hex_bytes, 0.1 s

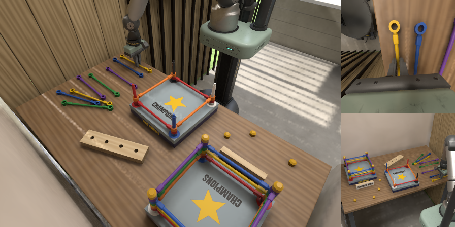R -187 640 936, 0 100 0, -64 0 -77, 8. Base. Camera 654, -2 74 67, 100 2 0

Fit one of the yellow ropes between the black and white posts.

7FF7FF74F800800800FFF800800800
